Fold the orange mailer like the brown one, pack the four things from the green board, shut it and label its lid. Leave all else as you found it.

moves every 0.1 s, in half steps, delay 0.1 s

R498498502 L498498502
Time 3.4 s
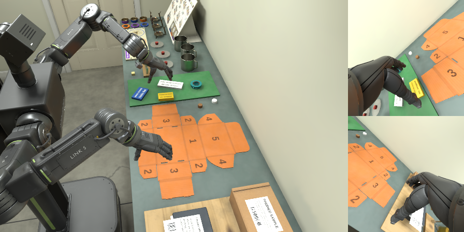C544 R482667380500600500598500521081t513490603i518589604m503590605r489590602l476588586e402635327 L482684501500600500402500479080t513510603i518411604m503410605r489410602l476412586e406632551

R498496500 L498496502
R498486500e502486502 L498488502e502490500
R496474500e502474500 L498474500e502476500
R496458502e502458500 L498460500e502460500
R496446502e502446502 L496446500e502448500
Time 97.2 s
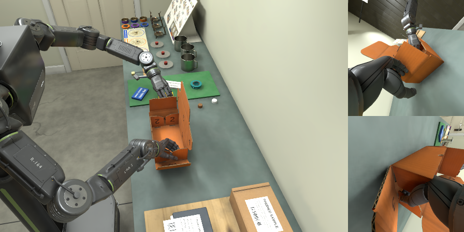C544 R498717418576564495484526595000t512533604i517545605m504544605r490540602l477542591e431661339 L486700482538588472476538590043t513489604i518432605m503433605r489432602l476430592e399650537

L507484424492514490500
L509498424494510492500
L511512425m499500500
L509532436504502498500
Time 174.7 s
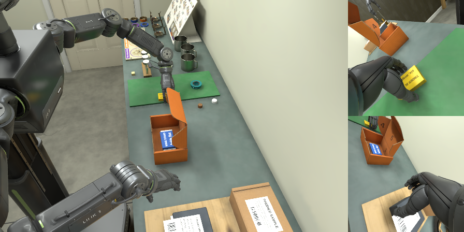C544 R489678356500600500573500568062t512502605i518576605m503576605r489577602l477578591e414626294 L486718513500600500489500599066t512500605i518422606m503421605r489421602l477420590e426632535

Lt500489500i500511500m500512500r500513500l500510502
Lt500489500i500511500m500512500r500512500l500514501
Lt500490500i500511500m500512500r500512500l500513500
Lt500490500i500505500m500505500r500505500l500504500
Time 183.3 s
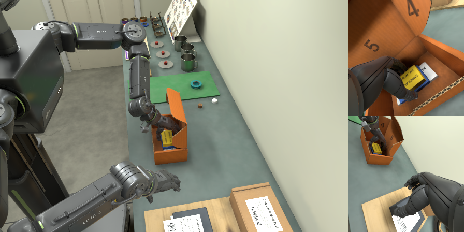C544 R489678356500600500573500568062t512502605i518576605m503576605r489577602l477578591e414626294 L491713440500600500401500485059t512496605i518425605m504425605r489425602l477423591e456631501

hold
L496480501
L496454501
L490424504
L485400507e497436527
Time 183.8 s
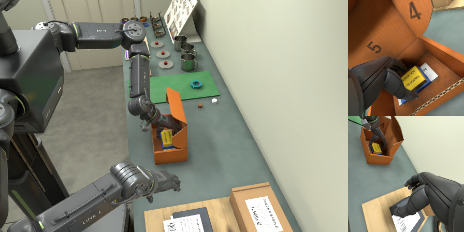C544 R489678356500600500573500568062t512502605i518576605m503576605r489577602l477578591e414626294 L491711440500600500401500485059t512496605i518425605m504425605r489425602l477423591e456629502

L464400525e490422536
L438418553e477422555
L421444583e453440581
L417464606e432462601
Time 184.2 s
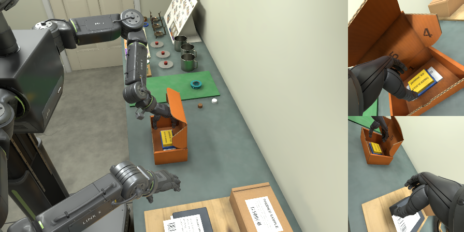C544 R489678356500600500573500568062t512502605i518576605m503576605r489577602l477578591e414626294 L487696442500600500401500486059t512496605i518425605m504425605r489425602l477423591e455619507

L428478622e407484620
L442488634e384494628
L457496641
L470500643t500501500i500499500r500499500l500499500e343516614
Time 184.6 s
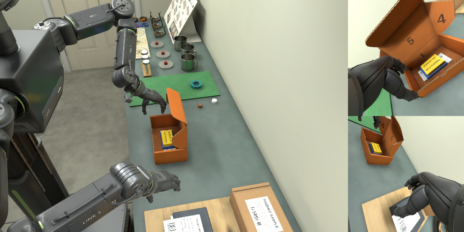C544 R489678356500600500573500568062t512502605i518576605m503576605r489577602l477578591e414626294 L476692460500600500401500486059t512496605i518425605m504425605r489425602l477423591e442615524

L494504639m500499500e346526596
L523508636e366528570
L555510629500500500500t500502500i500498500m500498500r500498500l500498499e408512542
L579512618t500501500i500499500m500499500r500499500l500499500
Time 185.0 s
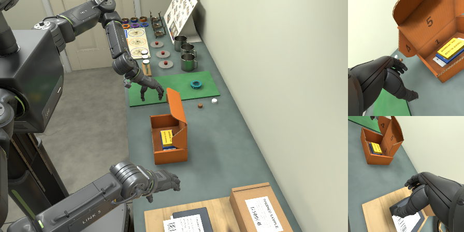C544 R488678356500600500573500568062t512502605i518576605m503576605r489577602l477578591e414626294 L474692481500600500401500486060t512497605i518424605m504424605r489424602l477423591e419618541

L594514610t500503500i500497500m500497500r500497500l500497499
L601514604t500501500i500499500m500499500r500499500l500498499
L603514602t500504500i500497500m500497500r500497500l500496498
L605512602t500501500i500499500m500499500r500499500l500499499
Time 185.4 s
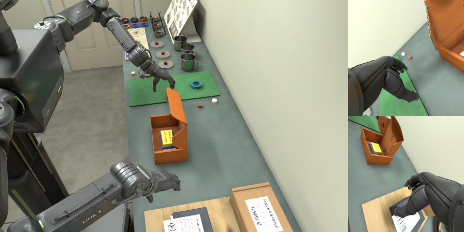C544 R489678356500600500573500568062t512502605i518576605m503576605r489577602l477578591e414626294 L487695499499600499401499486064t512499605i518422605m503422605r489422602l477421590e414618543

L605512602t500503500i500497500m500497500r500496500l500497499
L605512602t500501500i500499500m500499500r500499500l500501501
L604514600t500503500i500497500m500496500r500496500l500499500
L606514599t500501500i500499500m500499500r500499500l500499500
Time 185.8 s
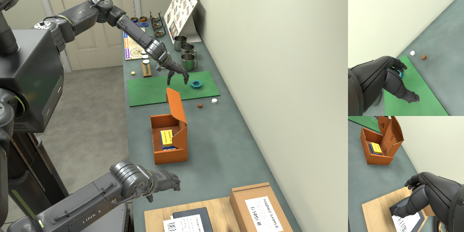C544 R489678356500600500573500568062t512502605i518576605m503576605r489577602l477578591e414626294 L503697515499600499401499486070t512502605i518420605m503420605r489419602l477419589e420618540

L606514599t500503500i500496500m500496500r500497500l500496498
L606512599r500498500
L587508580m500498500
L555504549
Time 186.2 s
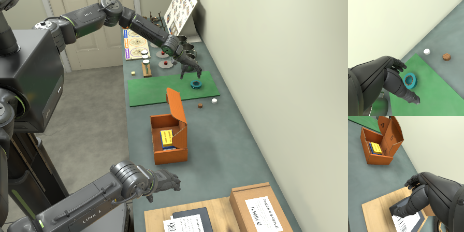C544 R489678356500600500573500568062t512502605i518576605m503576605r489577602l477578591e414626294 L519700531499600499401499486077t512505605i518416605m503416605r489416602l477417589e431620534

hold
hold
hold
hold
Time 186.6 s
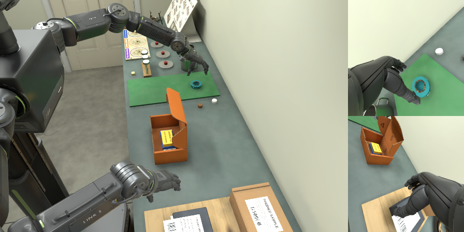C544 R489678356500600500573500568062t512502605i518576605m503576605r489577602l477578591e414626294 L527701537500600499401500486077t512505605i518415605m503416605r489416602l477417588e436624529

L500504498
L498534498
L496564499
L495576497
